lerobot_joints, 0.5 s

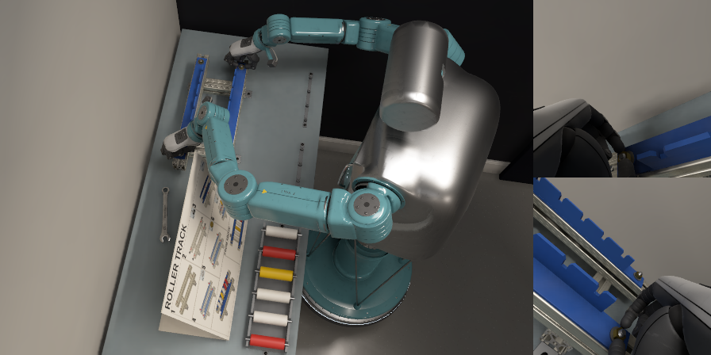R joints 46 32 -43 84 36 -62 19, 594 -215 858, 0 0 -100, 97 25 0, 8, tips 17 31 107, 18 63 108, 6 43 74. L joints 79 14 -95 65 41 -81 103, 614 146 860, 0 0 -100, -75 -66 0, 3, tips 18 -33 106, 18 -59 107, 6 -43 74. Torso joints 328. Base. Camera 110 751 2365, 15 -39 -91, -90 -43 4
{"right_j1.pos": 46.3, "right_j2.pos": 31.9, "right_j3.pos": -42.7, "right_j4.pos": 84.0, "right_j5.pos": 36.2, "right_j6.pos": -61.8, "right_j7.pos": 19.2, "right_grip.pos": 8, "right_thumb_x.pos": 17.0, "right_thumb_y.pos": 30.5, "right_thumb_z.pos": 106.6, "right_index_x.pos": 17.8, "right_index_y.pos": 63.3, "right_index_z.pos": 108.0, "right_middle_x.pos": 6.4, "right_middle_y.pos": 43.3, "right_middle_z.pos": 73.8, "left_j1.pos": 78.7, "left_j2.pos": 14.1, "left_j3.pos": -94.8, "left_j4.pos": 65.3, "left_j5.pos": 40.5, "left_j6.pos": -80.7, "left_j7.pos": 102.9, "left_grip.pos": 3, "left_thumb_x.pos": 17.7, "left_thumb_y.pos": -33.3, "left_thumb_z.pos": 105.8, "left_index_x.pos": 18.3, "left_index_y.pos": -59.0, "left_index_z.pos": 107.1, "left_middle_x.pos": 6.3, "left_middle_y.pos": -43.3, "left_middle_z.pos": 73.8, "t1.pos": 327.9, "forward.pos": 0.0, "left.pos": 0.0, "turn_left.pos": 0.0}

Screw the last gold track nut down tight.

{"right_j1.pos": 46.6, "right_j2.pos": 31.5, "right_j3.pos": -42.8, "right_j4.pos": 83.6, "right_j5.pos": 35.6, "right_j6.pos": -62.5, "right_j7.pos": 20.1, "right_grip.pos": 8, "right_thumb_x.pos": 16.8, "right_thumb_y.pos": 29.8, "right_thumb_z.pos": 106.6, "right_index_x.pos": 17.3, "right_index_y.pos": 62.8, "right_index_z.pos": 108.0, "right_middle_x.pos": 6.4, "right_middle_y.pos": 43.1, "right_middle_z.pos": 73.8, "left_j1.pos": 84.2, "left_j2.pos": 22.6, "left_j3.pos": -105.3, "left_j4.pos": 76.6, "left_j5.pos": 38.7, "left_j6.pos": -57.4, "left_j7.pos": 58.8, "left_grip.pos": 0, "left_thumb_x.pos": 18.9, "left_thumb_y.pos": -47.9, "left_thumb_z.pos": 98.1, "left_index_x.pos": 21.4, "left_index_y.pos": -45.0, "left_index_z.pos": 99.9, "left_middle_x.pos": 6.4, "left_middle_y.pos": -43.3, "left_middle_z.pos": 68.5, "t1.pos": 327.6, "forward.pos": 0.2, "left.pos": 0.0, "turn_left.pos": 0.0}
